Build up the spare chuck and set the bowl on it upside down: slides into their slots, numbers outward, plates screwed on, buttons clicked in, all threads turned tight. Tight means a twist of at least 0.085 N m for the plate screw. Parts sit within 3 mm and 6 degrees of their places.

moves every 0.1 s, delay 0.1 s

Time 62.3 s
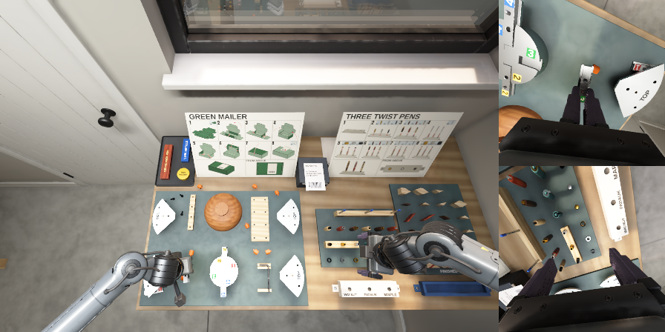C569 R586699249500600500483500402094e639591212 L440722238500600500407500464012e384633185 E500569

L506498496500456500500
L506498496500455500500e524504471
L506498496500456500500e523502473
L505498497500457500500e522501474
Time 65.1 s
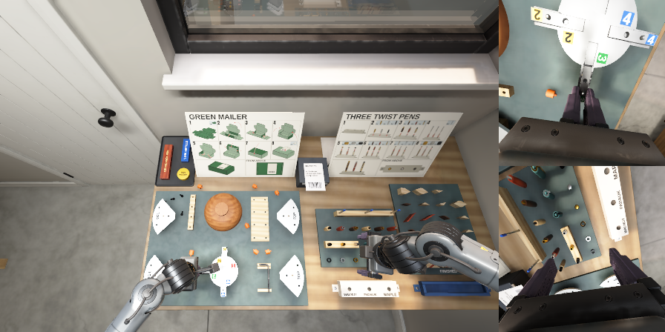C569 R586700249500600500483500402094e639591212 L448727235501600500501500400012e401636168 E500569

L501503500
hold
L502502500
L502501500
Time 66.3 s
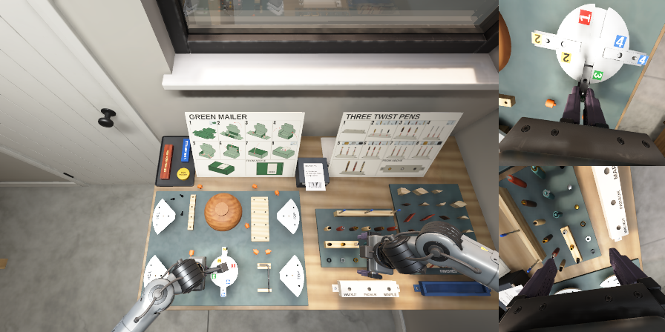C569 R586700249500600500483500402094e639591212 L456727235500600500501500400012e402638172 E500569

L503500500
hold
hold
L501500500500500500512
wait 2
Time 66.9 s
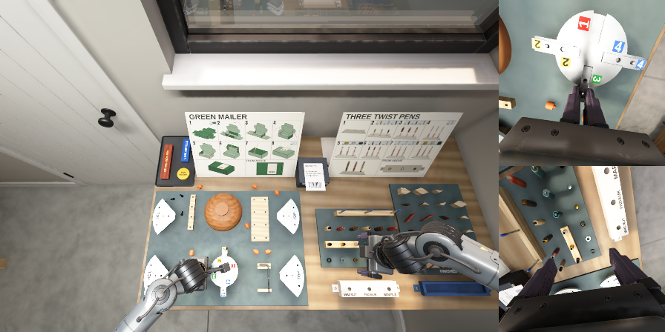C569 R586700249500600500483500402094e639591212 L456727235500600500501500400012e402639172 E500569

hold
hold
hold
L500497500
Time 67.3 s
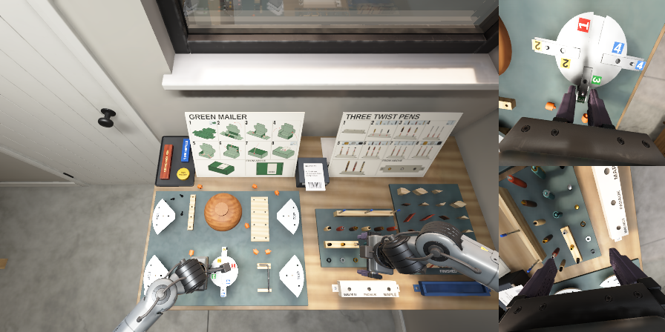C569 R586700249500600500483500402094e639591212 L457727235500600500501500400024e402639172 E500569

L500490500
L495486498500504500500
L487484495500511500500
L475490490500521500540e488487486
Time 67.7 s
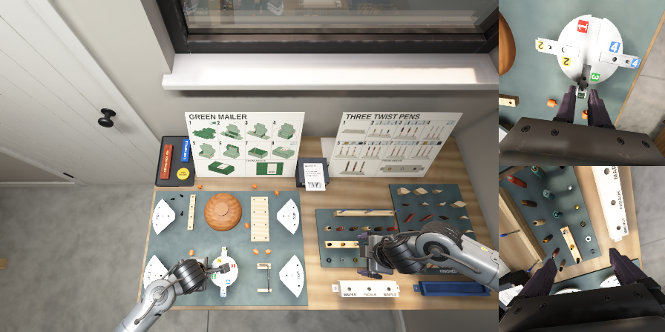C569 R586700249500600500483500402094e639591212 L455722235500600500496500400024e402637168 E500569

L463499485500531500540e472482494
L454506482500538500540e455475505
L451508481500541500540e445468516
L451509479500542500529e443462523
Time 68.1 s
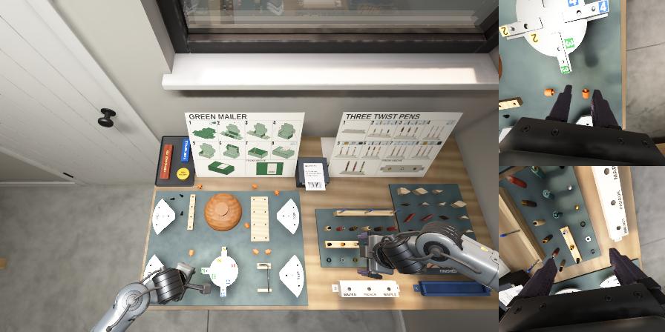C569 R586699249500600500483500402094e639591212 L438722228500600500449500414051e383626170 E500569

L451509479500542500500e448459525
L453508481500540500500
L458507484500536500500
L470507487500526500500
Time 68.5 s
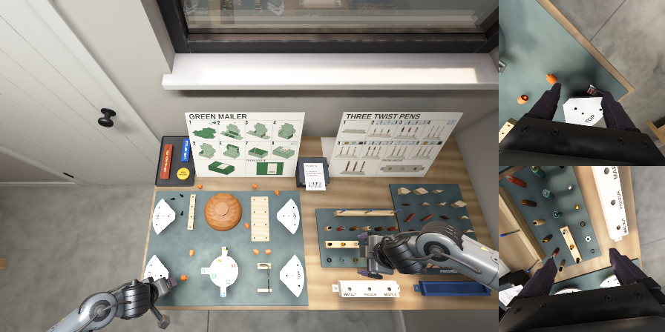C569 R586699249500600500483500402094e639591212 L418726219500600500409500460073e365609180 E500569

L484510493500514500500
L495509497500506500500
L499504500
L499501500
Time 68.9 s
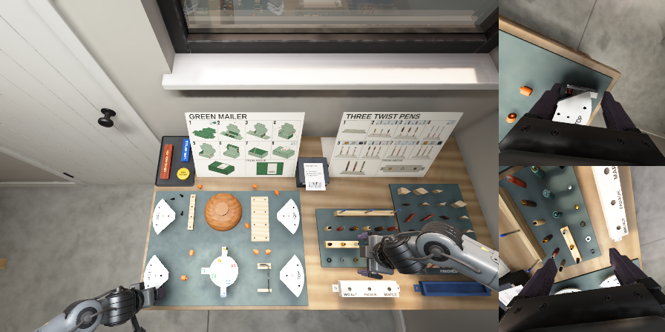C569 R586699249500600500483500402094e639591212 L411729216500600500402500479073e363607181 E500569

hold
hold
L500504500
L500509500
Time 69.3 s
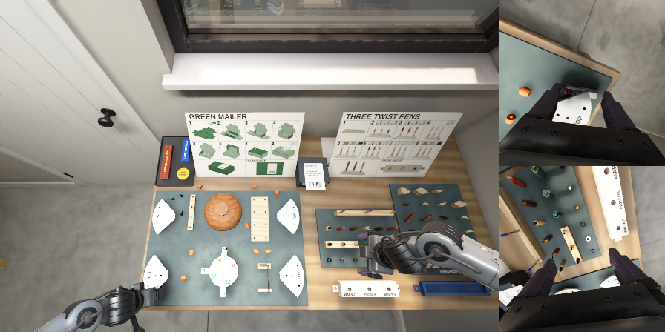C569 R586699249500600500483500402094e639591212 L411729216500600500402500479073e363608181 E500569

L500514499
L500515499
L499512500
L500508501500500500460
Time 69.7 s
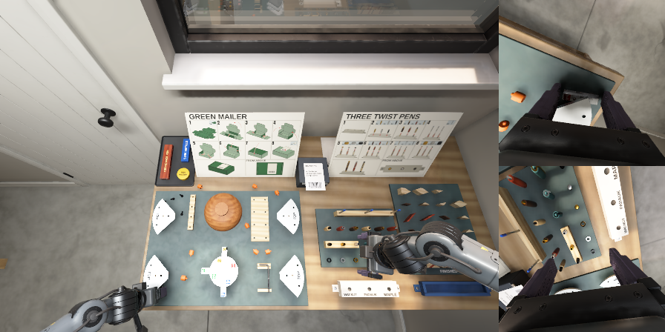C569 R586699249500600500483500402094e639591212 L411735216500600500402500478073e366612180 E500569

L500504500500500500460
L500501500500500500460
hold
L500501500500500500490
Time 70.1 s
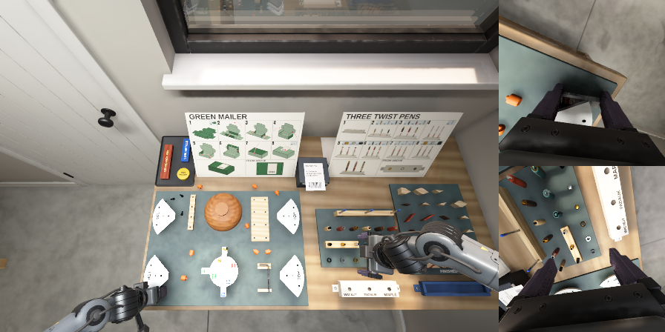C569 R586699249500600500483500402094e639591212 L411736216500600500402500479064e367612180 E500569

L500501500500500500490
L501501499500500500490
L501499496
L502498492
L502498489
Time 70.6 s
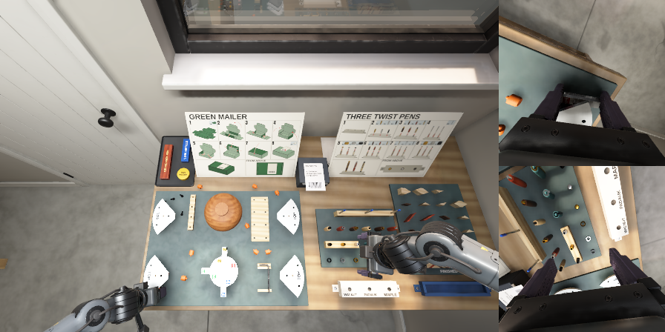C569 R586699249500600500483500402094e639591212 L411736215500600500402500478064e366612179 E500569

L502499487
L502498487
L502495488
L502482493
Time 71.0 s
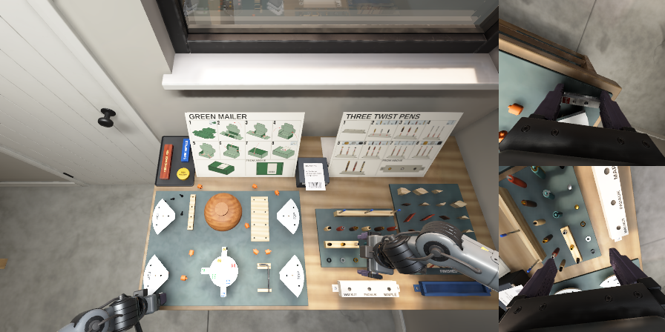C569 R586699249500600500483500402094e639591212 L412735210500600500402500479064e366609177 E500569

L503470498
L512474503
L525487506
L541504510
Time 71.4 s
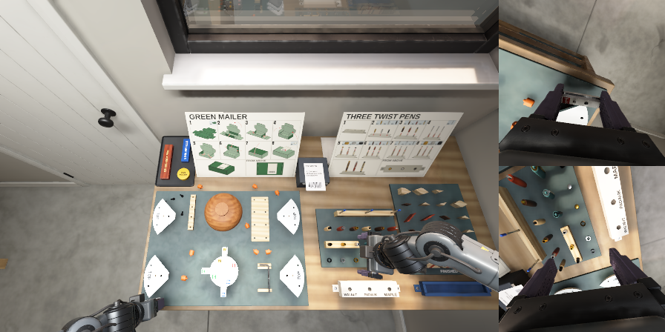C569 R586699249500600500483500402094e639591212 L416726209500600500402500479064e364606178 E500569

L549517512e532543492
L544523510e532541497
L530522508e526530500
L514516503e515517501
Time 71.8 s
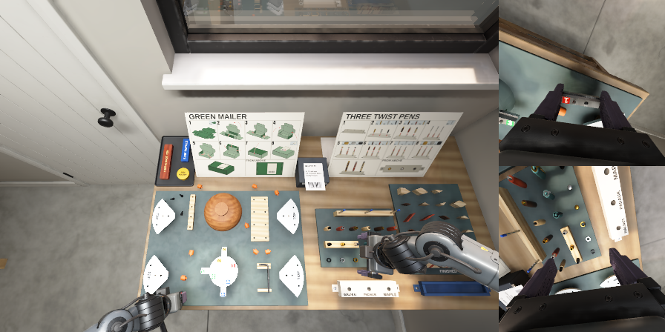C569 R586699249500600500483500402094e639591212 L434733214500600500402500479064e376622176 E500569

L504509500e506506501
L499504500e502502501
hold
hold
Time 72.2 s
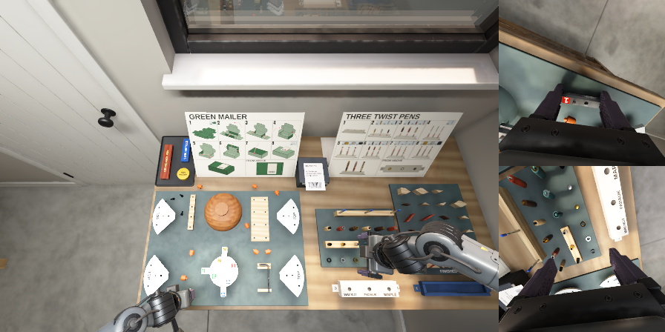C569 R586699249500600500483500402094e639591212 L437737214500600500402500479064e378624176 E500569

hold
L500501500500500500510
hold
hold
hold
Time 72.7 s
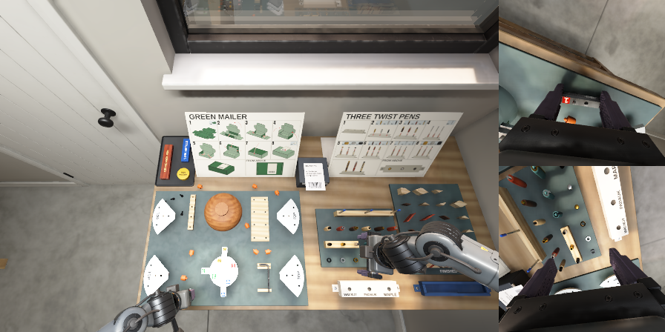C569 R586699249500600500483500402094e639591212 L437736214500600500402500479073e378624176 E500569

hold
hold
L499497500
L499491500
L500484500500503500500
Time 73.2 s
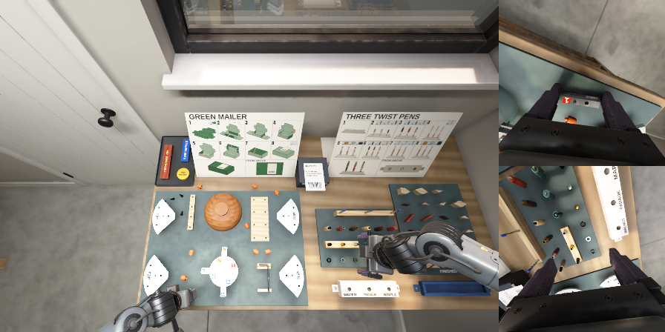C569 R586699249500600500483500402094e639591212 L437735214500600500402500479074e377623176 E500569

L500480501500509500500
L501483501500520500460
L503489502500531500460
L504494503500537500460
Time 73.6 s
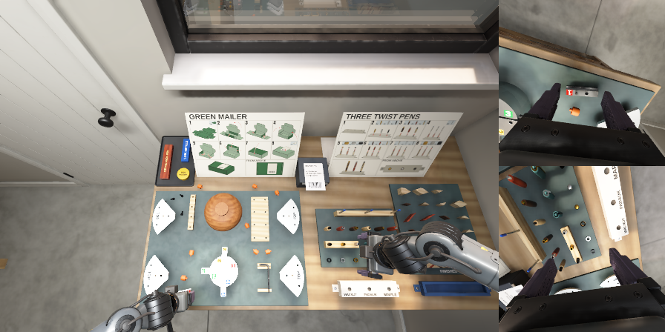C569 R586699249500600500483500402094e639591212 L437728215500600500400500501074e373620180 E500569

L504495503499540500460
L504496503499542500469
L504496503500542500500
L504496503500541500500
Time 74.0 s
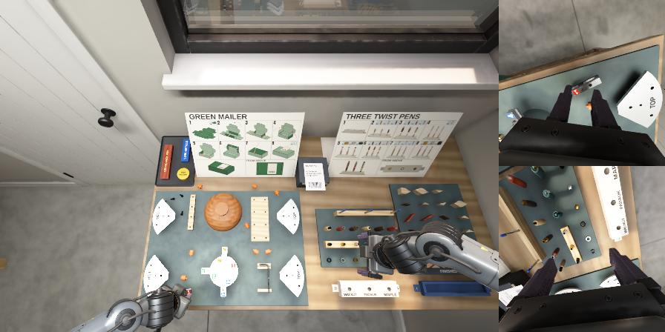C569 R586699249500600500483500402094e639591212 L439726216500600500419500559034e370620189 E500569

L504495503500541500500
L504497503500537500500
L503499502500530500500
L502504501500521500500
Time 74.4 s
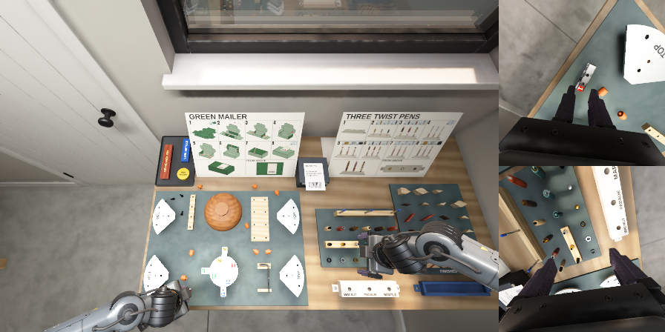C569 R586699249500600500483500402094e639591212 L441724217499600500465500594026e369620196 E500569

L501510500500510500500
L500511500
L500506500
L500501501500500500500
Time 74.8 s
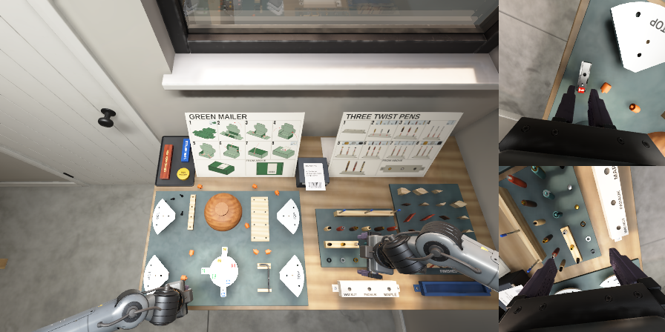C569 R586699249500600500483500402094e639591212 L441728218499600500478500598026e370622197 E500569

hold
hold
L501505500e501501504
L501510499500500499500
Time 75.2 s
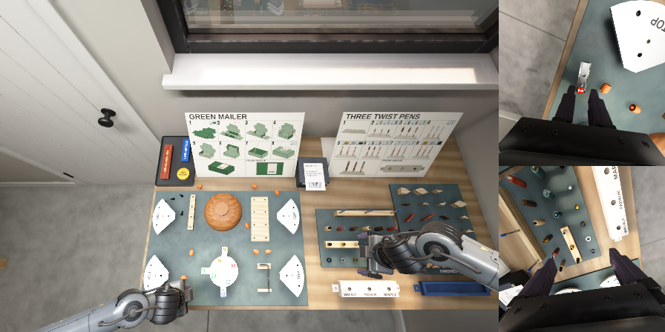C569 R586699249500600500483500402094e639591212 L441728218499600500478500598026e370622198 E500569

L500513500
L499514499500501500500
L500512500
L501508500500500500474
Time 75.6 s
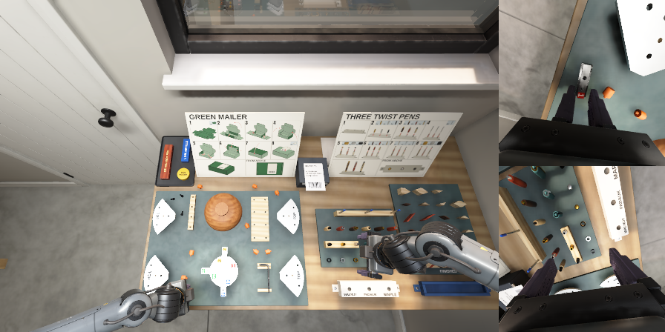C569 R586700249500600500483500402094e639591212 L441734217500600500479500598026e372624199 E500569

hold
hold
L499500500
hold
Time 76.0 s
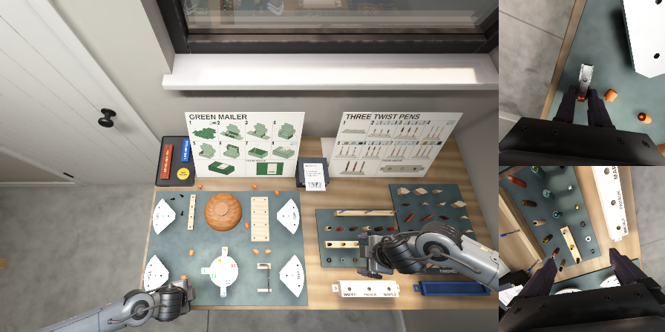C569 R586700249500600500483500402094e639591212 L441735217500600500479500598013e373625199 E500569

hold
L500499500
L500492500
L501483500
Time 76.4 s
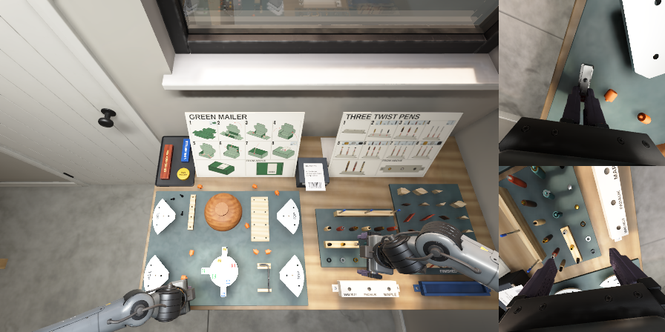C569 R586700249500600500483500402094e639591212 L441734217500600500479500598012e372624199 E500569

L507473502500501500500
L517466505499502500500
L535470510499503500500
L552480515500505500500
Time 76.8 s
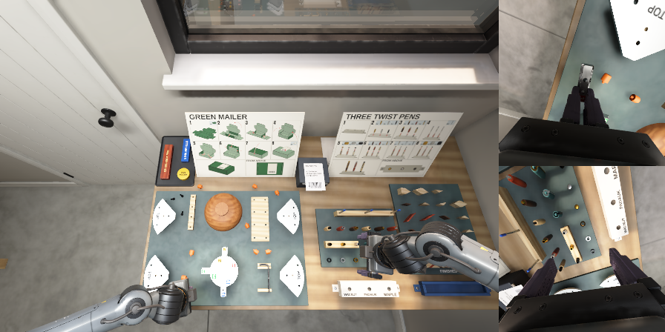C569 R586700249500600500483500402094e639591212 L449721220500600500482500598012e374626198 E500569

L562490518500506500500
L563496519500506501500
L563499518500506501500
L563499518500506500500
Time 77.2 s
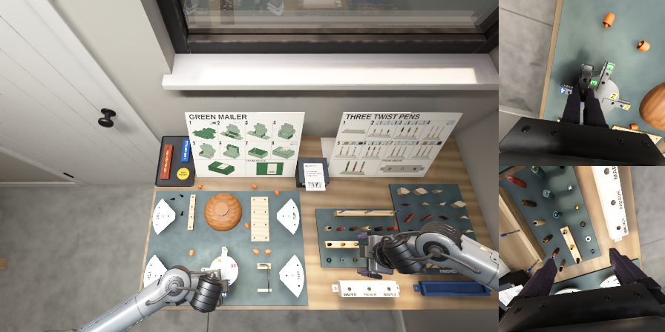C569 R586700249500600500483500402094e639591212 L476719228500600500491500600012e401644195 E500569

L561499518500506500500
L555501516500506500500
L540509511500504499500
L522517507
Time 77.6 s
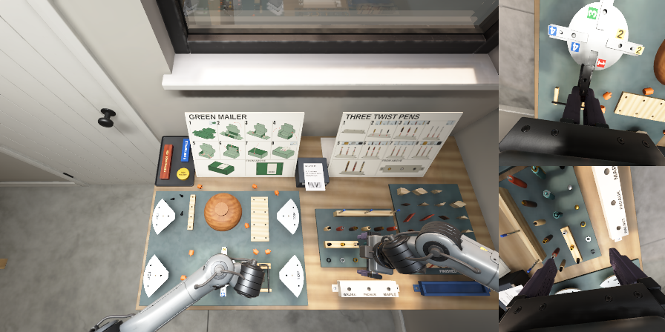C569 R586700249500600500483500402094e639591212 L499720235500600499499501600012e422651203 E500569

L505518503500501500500
L496515501
L495509499
hold
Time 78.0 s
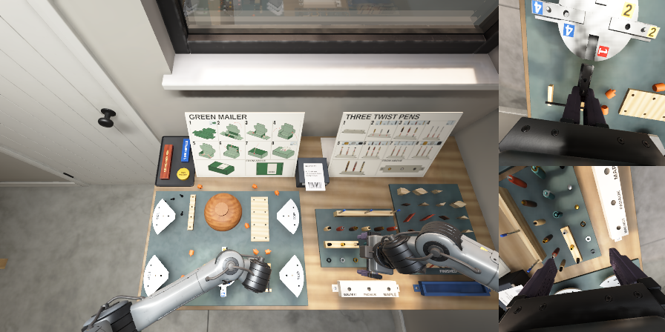C569 R586700249500600500483500402094e639591212 L500727236500600500500500600012e421651210 E500569

hold
L499500500
hold
hold
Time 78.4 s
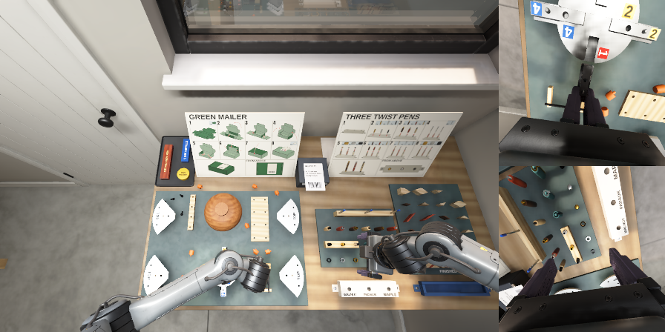C569 R586700249500600500483500402094e639591212 L500727235500600499500501600012e421651210 E500569

L498499500501499500500
L497499501
L497500501
L498500500
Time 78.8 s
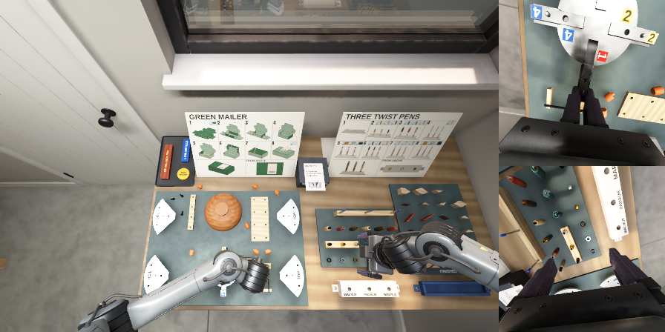C569 R586700249500600500483500402094e639591212 L499727236500600500499500600012e420650210 E500569

hold
L499500500
L500502500
L499503500
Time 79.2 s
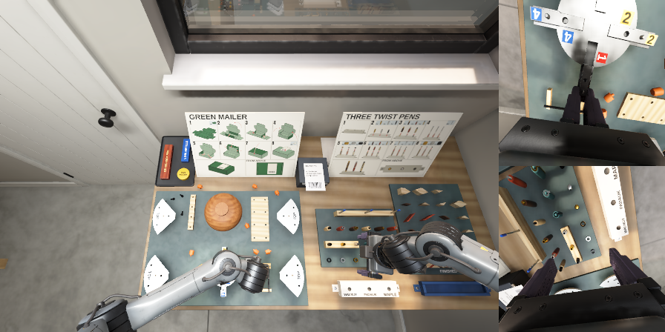C569 R586700249500600500483500402094e639591212 L498727236500600500499500600012e419650210 E500569

hold
L498502500
hold
L497501500
hold
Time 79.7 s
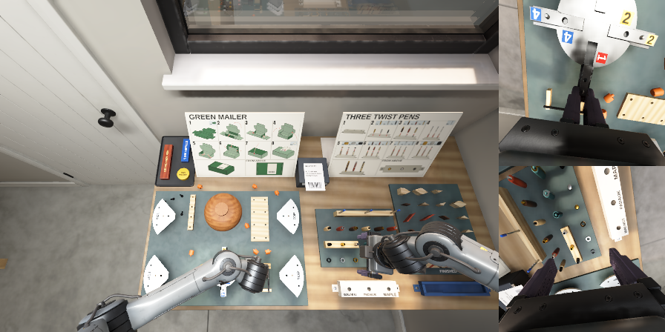C569 R586700249500600500483500402094e639591212 L498727236500600500499500600012e419650210 E500569

hold
hold
L494501500
L488500500
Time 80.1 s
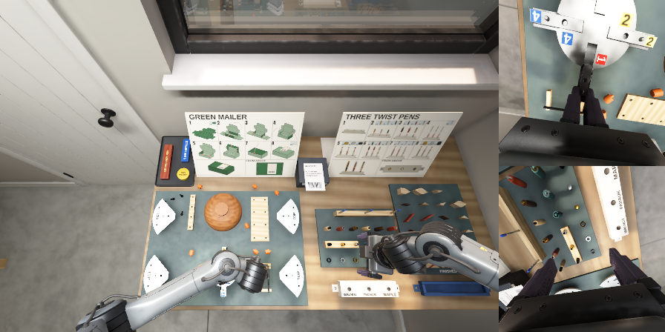C569 R586700249500600500483500402094e639591212 L497727236500600500499500600012e418650210 E500569

L484500500
L485499500
L488500500
L493500500
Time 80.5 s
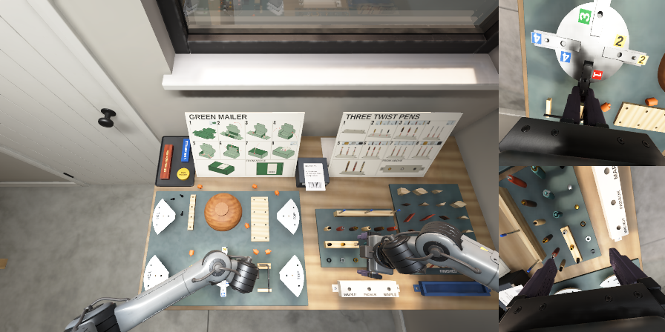C569 R586700249500600500483500402094e639591212 L491727235500600500499500600012e413649209 E500569

hold
hold
hold
L498500500500500500512
hold
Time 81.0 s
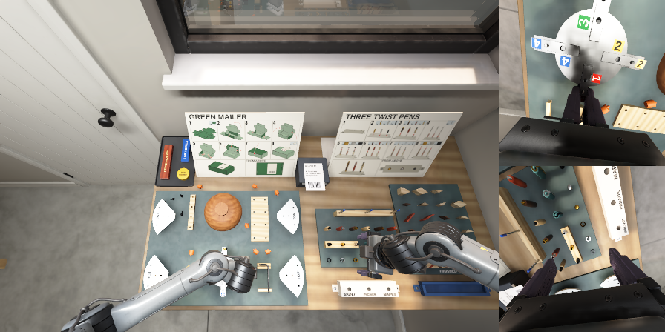C569 R586700249500600500483500402094e639591212 L490727235501600500499500600012e412649209 E500569

L498500500500500501500
hold
L499500500
hold
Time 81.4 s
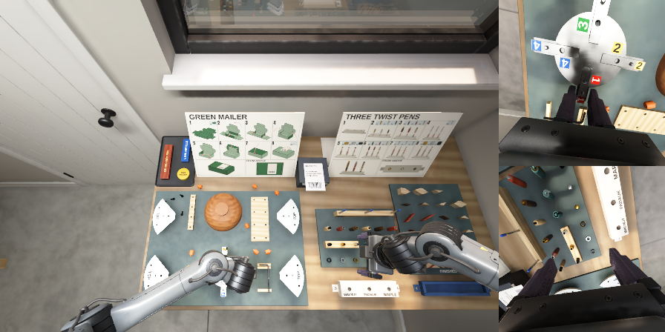C569 R586700249500600500483500402094e639591212 L490727235500600500499500600024e412649208 E500569

L501496500
L500489500
L491485499500500500540
L476486499500499500540
